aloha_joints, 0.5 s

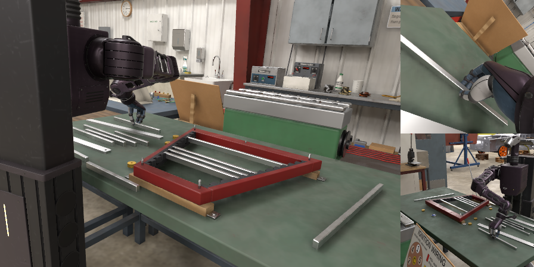R joints 86 -3 -109 80 52 -81 109, 527 110 20, 0 0 -100, 96 -27 0, 10, tips 13 28 104, 20 50 106, 5 51 105, -8 34 56, -18 33 50. Torso joints 654. Base. Camera -539 -609 335, 90 33 -27, 36 -93 7
[1.499, -0.054, -1.900, 1.401, 0.907, -1.407, 1.905, 0.13, 0.013, 0.028, 0.104, 0.020, 0.050, 0.106, 0.005, 0.051, 0.105, -0.008, 0.034, 0.056, -0.018, 0.033, 0.050, 0.654, 0.000, 0.000, 0.000]

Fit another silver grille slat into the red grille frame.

[1.499, -0.054, -1.900, 1.401, 0.907, -1.407, 1.904, 0.00, 0.015, 0.043, 0.099, 0.019, 0.041, 0.103, 0.004, 0.043, 0.102, -0.008, 0.034, 0.053, -0.018, 0.033, 0.048, 0.654, 0.000, 0.000, 0.000]
